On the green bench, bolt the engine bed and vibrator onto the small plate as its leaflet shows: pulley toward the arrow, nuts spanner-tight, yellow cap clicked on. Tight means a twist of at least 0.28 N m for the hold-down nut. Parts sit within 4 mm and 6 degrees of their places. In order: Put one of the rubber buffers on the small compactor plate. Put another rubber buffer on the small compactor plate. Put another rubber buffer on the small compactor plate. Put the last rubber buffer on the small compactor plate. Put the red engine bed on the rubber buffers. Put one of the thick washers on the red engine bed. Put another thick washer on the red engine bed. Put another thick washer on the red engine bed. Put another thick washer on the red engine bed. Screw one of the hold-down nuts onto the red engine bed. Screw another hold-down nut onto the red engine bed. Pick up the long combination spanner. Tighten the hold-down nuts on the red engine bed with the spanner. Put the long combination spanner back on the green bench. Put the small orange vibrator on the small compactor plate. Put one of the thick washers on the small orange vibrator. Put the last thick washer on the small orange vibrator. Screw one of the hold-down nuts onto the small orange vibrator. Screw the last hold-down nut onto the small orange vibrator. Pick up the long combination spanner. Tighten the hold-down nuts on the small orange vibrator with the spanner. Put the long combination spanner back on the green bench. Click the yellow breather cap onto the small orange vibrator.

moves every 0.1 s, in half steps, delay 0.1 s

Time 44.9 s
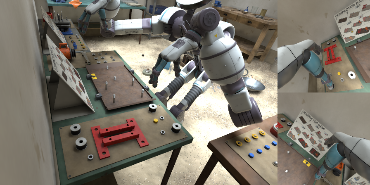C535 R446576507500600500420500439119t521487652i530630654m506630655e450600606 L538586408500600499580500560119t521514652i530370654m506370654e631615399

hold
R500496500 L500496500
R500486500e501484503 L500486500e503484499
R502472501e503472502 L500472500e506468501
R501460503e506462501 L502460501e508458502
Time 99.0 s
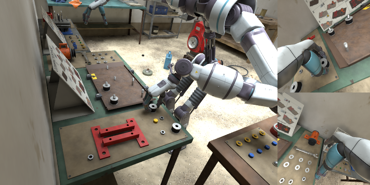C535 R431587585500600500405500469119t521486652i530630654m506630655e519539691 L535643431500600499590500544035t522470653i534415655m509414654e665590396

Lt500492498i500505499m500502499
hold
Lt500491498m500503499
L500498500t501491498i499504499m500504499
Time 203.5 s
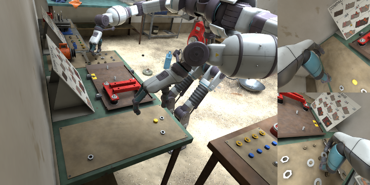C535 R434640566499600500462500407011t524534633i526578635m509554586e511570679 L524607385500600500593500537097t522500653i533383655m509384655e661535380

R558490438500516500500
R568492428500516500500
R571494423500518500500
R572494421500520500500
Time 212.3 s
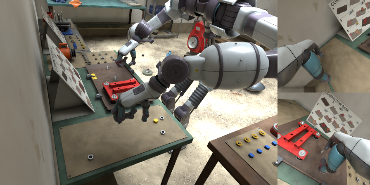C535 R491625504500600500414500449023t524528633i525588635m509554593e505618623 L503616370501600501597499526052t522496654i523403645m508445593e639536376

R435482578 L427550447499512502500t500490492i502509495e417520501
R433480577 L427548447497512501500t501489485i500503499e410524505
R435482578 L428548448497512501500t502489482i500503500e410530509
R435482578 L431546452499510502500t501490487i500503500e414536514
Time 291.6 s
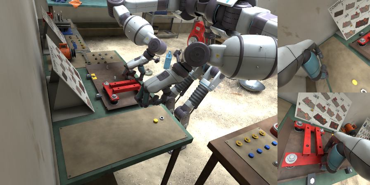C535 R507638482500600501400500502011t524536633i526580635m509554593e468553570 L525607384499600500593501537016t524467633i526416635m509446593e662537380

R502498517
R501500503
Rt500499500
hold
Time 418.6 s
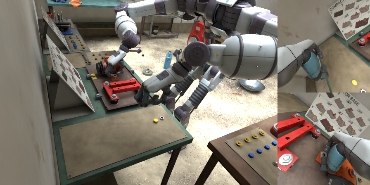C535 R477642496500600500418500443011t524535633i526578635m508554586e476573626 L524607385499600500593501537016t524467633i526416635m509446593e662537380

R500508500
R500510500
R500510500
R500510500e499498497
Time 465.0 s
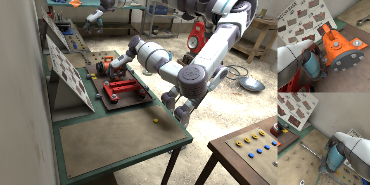C535 R427607581499600501415500447023t524528634i525588635m508554593e516538689 L480645496500600500588500548012t524464633i526416636m509446593e566590413

L484498459e516486479
L520498449e537490463
L542502462e542498466
L524504486e520502486
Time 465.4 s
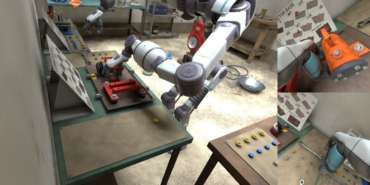C535 R427607583500600500415500447023t524528634i525588635m508554593e516538690 L476645494501600500588500547013t531467634i526420635m509446593e566589412

L495500520e487504511
L487502527
L491500516
hold
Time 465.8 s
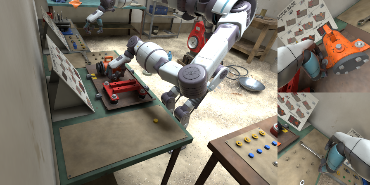C535 R427607582500600501415500447023t524528634i525588635m508554593e516538689 L478646494500600500588500548010t524464633i526420635m509446593e566589412

hold
hold
hold
L510500483
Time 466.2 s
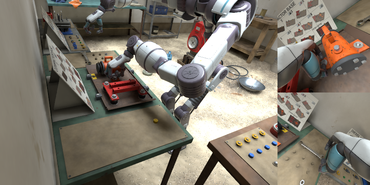C535 R427607582499600500415500447023t524528634i525588635m508554593e516538690 L478646494500600500588500548010t524464633i526420635m509446593e566589412

L520500472
L521500500
L509500537e482508520
L481500547e461506533
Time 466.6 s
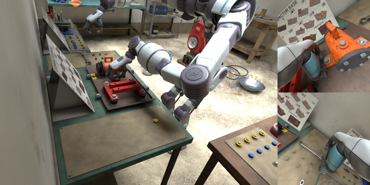C535 R427607582499600500415500447023t524528634i525588635m508554593e516538690 L481646492500600500588500548010t524464633i526420635m509446593e569590410

L458502538e459502532
L463504500e484496507
L482498458e516486479
L520500449e538488464
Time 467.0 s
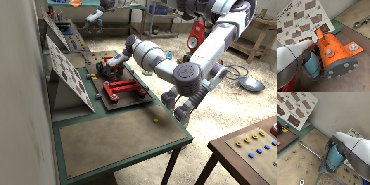C535 R427607583500600500415500447023t524528634i525588635m508554593e516538690 L475646498501600499588500548010t524464633i526420635m509446593e563590415

L544500463e542496466
L538502498e520506488
L516502541e485514519
L480500551e462510534
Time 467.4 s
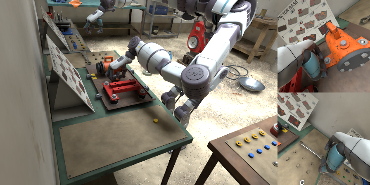C535 R427607581499600501415500447023t524528634i525588635m508554593e516538689 L481646492500600500588500548010t524464633i526420635m509446593e569589410

L458502538e461504533
L463502497e483494509
L484500459e515486478
L519498451
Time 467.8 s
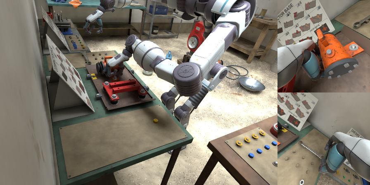C535 R427607583500600500415500447023t524528634i525588635m508554593e516538690 L475646498501600499588500548010t524464633i526420635m509446593e563590415

L541500464
L536502497t493497499
L517502539t499499499
L481500549e463508532
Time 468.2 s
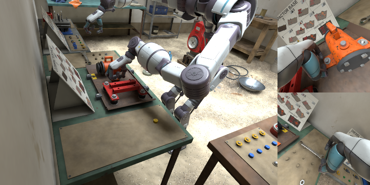C535 R427607582499600500415500447023t524528634i525588635m508554593e516538690 L481646492500600500588500548010t524464633i526420635m509446593e569590410

L458500538t501500500e459498532
L464502498e482492508
L484500459e515488478
L519500451e537490463
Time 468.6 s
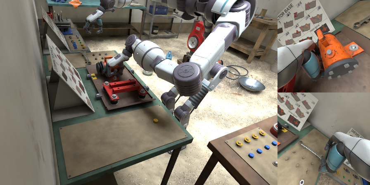C535 R427607583500600500415500447023t524528634i525588635m508554593e516538690 L475646498501600499588500548010t524464633i526420635m509446593e563590415

L541498464
L538502498t493496498
L517502539
L481500549
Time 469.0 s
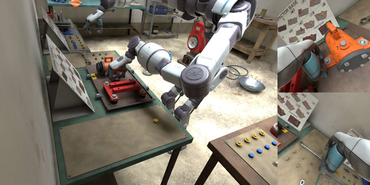C535 R427607582499600500415500447023t524528634i525588635m508554593e516538690 L481646492500600500588500548011t524464633i526420635m509446593e569589410

L458500538t501500501e459500532
L463502500t501500501e482490508
L484498459e515484478
L520500449e537490463
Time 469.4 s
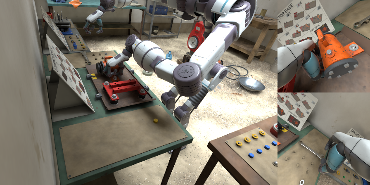C535 R427607583500600500415500447023t524528634i525588635m508554593e516538690 L475646498501600499588500548010t524463633i526420635m509446593e563590415

L541500464t497499499e542496466
L538502498e520506488
L516502541t498499499e486512517
L481504549e462512534
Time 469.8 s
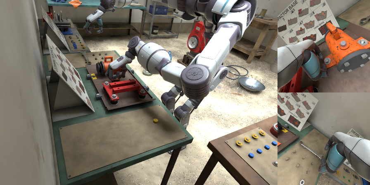C535 R427607582499600500415500447023t524528634i525588635m508554593e516538690 L480645491500600500588500548011t525464634i526420635m509446593e569589410

L458500538e461504533
L464502498e483494509
L484498459e516486479
L519500451e538490466
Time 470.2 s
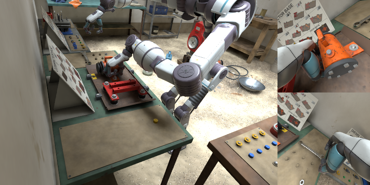C535 R427607583500600500415500447023t524528634i525588635m508554593e516538690 L475646498501600499588500548010t524464633i526420635m509446593e563590415

L540500461e542496466
L524502486e520502486
L497502521e487506511
L486500529
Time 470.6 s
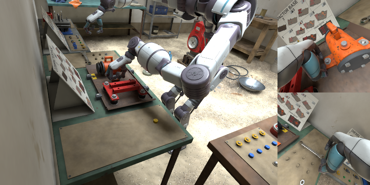C535 R427607582499600500415500447023t524528634i525588635m508554593e516538689 L480646491500600500588500548011t524464633i526420635m509446593e569589410

L491500516
hold
hold
hold
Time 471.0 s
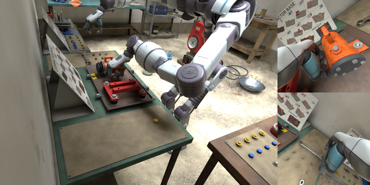C535 R427607582500600500415500447023t524528634i525588635m508554593e516538690 L478646495500600500588500548010t524464633i526420635m509446593e566590412

hold
L509502484
L518500471
L520500497
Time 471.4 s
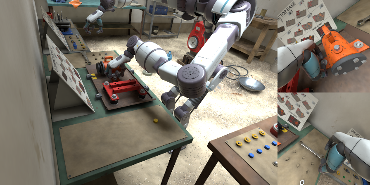C535 R427607582500600500415500447023t524528634i525588635m508554593e516538690 L479646493500600500588500547010t524464633i526420635m509446593e567590411

L510500535e482508520
L481500549e462506534
L457500540e459502532
L462504499e483496509
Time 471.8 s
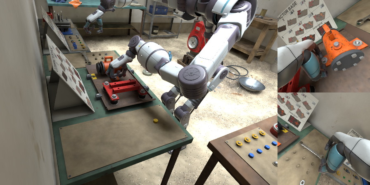C535 R427607581499600501415500447023t524528634i525588635m508554593e516538689 L480645496500600500588500548012t524464633i525416636m509446593e566590413

L484500459e515488478
L520498449e537488463
L544500463e542496466
L536502497e520504488
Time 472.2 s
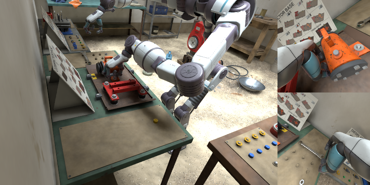C535 R427607583500600500415500447023t524528634i525588635m508554593e516538690 L476646494501600500588499547013t529467634i526420635m509446593e566589412

L516502541e486514520
L480500551500500500500e464512535
L458500538e461504533
L464502498e483494509
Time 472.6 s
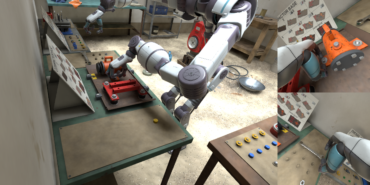C535 R427607581499600501415500447023t524528634i525588635m508554593e516538689 L481646495500600500588500548013t524464633i525415637m509446593e566591413

L484498459e515486478
L519500451e536490465
L543502465e542496466
L536502497t494496499
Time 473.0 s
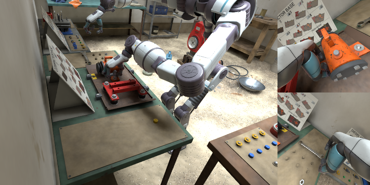C535 R427607583500600500415500447023t524528634i525588635m508554593e516538690 L476645494500600500588500547013t529467634i526420635m509446593e566589412

L517500539t499499500
L481500549
L458502538
L464502498e482492508
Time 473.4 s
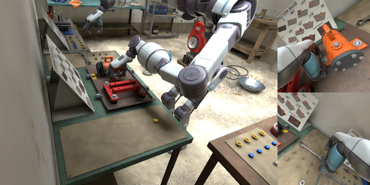C535 R427607581499600501415500447023t524528634i525588635m508554593e516538689 L480645496499600500588500548012t524464633i526416636m509446593e566591413

L484498459e511482476
L519498451e534486464
L543502465
L536502497
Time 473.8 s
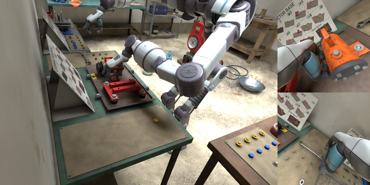C535 R427607583500600500415500447023t524528634i525588635m508554593e516538690 L475646495500600500588500547013t529466634i526420635m509446593e566589412

L516502541
L481500549
L458500538e459500532
L464502498e480490507
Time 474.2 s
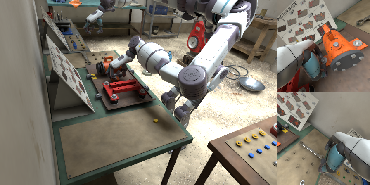C535 R427607581499600501415500447023t524528634i525588635m508554593e516538689 L480646496500600500588500548012t524464634i526416636m509446593e566591413

L484498459e512484479
L520500449e538490466
L541498464e541496468
L538502498t494496498e520506488
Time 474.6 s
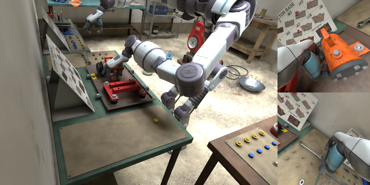C535 R427607582500600500415500447023t524528634i525588635m508554593e516538690 L476645494500600500588500547014t529467635i526420635m509446593e566589412

L518504542e486514520
L481500549t500499500e462510534
L458500538t501500500e458504534
L463502497e483496509
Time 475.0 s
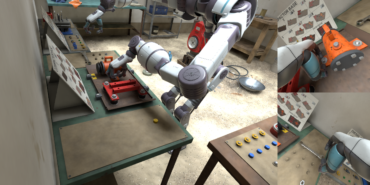C535 R427607581499600501415500447023t524528634i525588635m508554593e516538689 L480645496499600500588500548012t523463633i526416636m509446593e566591413

L482498458e515486481
L519500451e538488466
L542502462e542496466
L526504487t493496499
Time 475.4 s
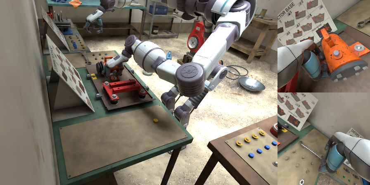C535 R427607583500600500415500447023t524528634i525588635m508554593e516538690 L476645494500600500588500547014t530467634i526420635m509446593e566589412

L497502521
L484498528
L491500516t501500500
Lt501500500
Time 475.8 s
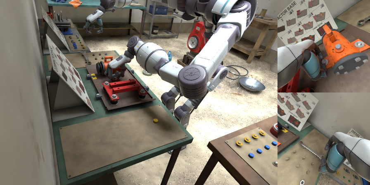C535 R427607582500600501415500447023t524528634i525588635m508554593e516538689 L478646494500600500588500548010t523464633i526420635m509446593e567590412

hold
hold
hold
R504498505500498500500 L500480500
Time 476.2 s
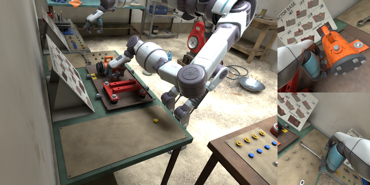C535 R427607582499600501415500447023t524528634i525588635m508554593e516538690 L478646494500600500588500548010t524463633i526420635m509446593e567590412

R511496509500494500500 L503458495e495478488
R516506512500484500500 L512446470e512466470
R521522512500474500500t500501500i500498500 L524448445500502500500e535462453
R521534512500468500500t500504500i500495500 L533456422e559460439
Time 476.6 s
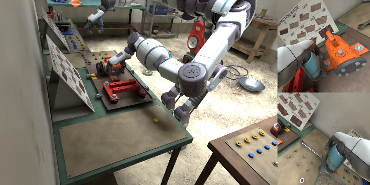C535 R429607584499600501418500442023t524528634i525588635m508554593e518537691 L479639492500600500588500548010t524463633i526420635m509446593e567586409

R520540514500466500500t500504500 L538466409501504498500e578462436
R520540514499464497500t500502499i500498499 L539472403e587460434
R520540514499464497500t501506498i501494498m500500497 L542476402500504500500e591458441
R518540513500466500500t500501500i500499500m500501500 L542476402e595458446
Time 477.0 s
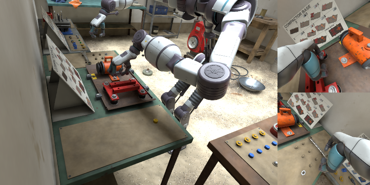C535 R434615586499600501436500423017t524531633i525584635m508554593e521536693 L487630474500600500589500546010t524463633i526420635m509446593e583578396

R520540514500466500500i500498500 L542474402501502498500e596456451
R520540514498464499500i500503501m500500502 L542476402501502498500e598456456
R518540513498464499500 L541476404500504500500e599454464
R518540513501464498500 L539474403500504500500e600454469
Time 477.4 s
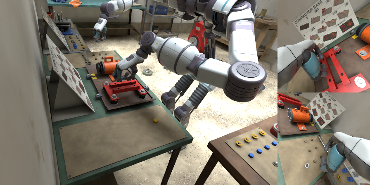C535 R438624589499600500458499409015t524533633i526582635m508555593e521537693 L496625452500600500590500544010t524463633i526420635m509446593e604569385

R518540513501464498500 L540474401e599452475
R518540513501466498500 L542478402501502498500e598454482
R516538512501468498500 L542476402500504500500e596454488
R511534509501472498500 L542474402e593456493
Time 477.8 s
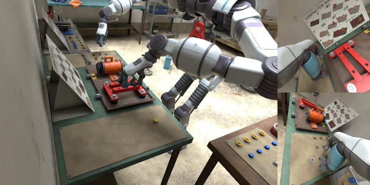C535 R442632591499600500483500401016t524533633i526584635m508554593e519539692 L504619431500600500591500541010t524463633i526420635m509446593e625558379

R509528505500478500500 L541476404500502500500e589460497
R505522503500486500500 L541476404501502498500e582458500
R503520502 L541476404501504498500
R499512502 L540474405
